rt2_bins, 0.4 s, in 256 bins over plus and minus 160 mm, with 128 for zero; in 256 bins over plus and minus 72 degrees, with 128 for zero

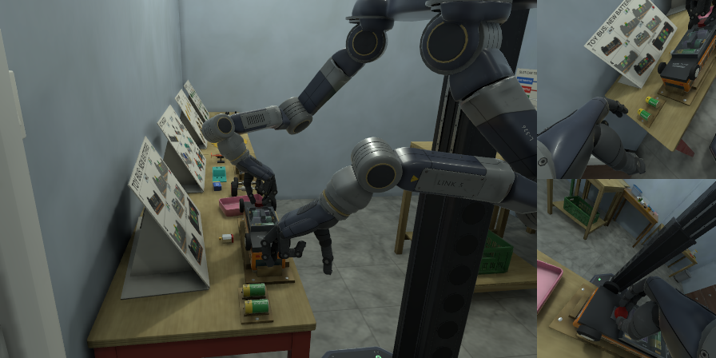R 380 -148 112, 1 1 -100, -100 5 -1, 16, tips 16 31 124, 24 62 125, 6 62 125, -11 43 56, -22 42 51. L 351 253 153, 0 0 -100, -91 42 0, 90, tips 15 5 124, 23 -99 126, 6 -100 125, -10 -40 66, -21 -39 60. Base. Camera 495 844 530, -13 -93 -34, -99 13 2

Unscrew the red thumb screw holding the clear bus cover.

0 128 128 128 128 128 211 251 128 128 128 128 128 128 128 128 128 128 128 128 128 128 128 128 128 128 128 128 128 17 128 128 128 128 128 128 128 128 128 128 128 128 128 128 128 128 128 128
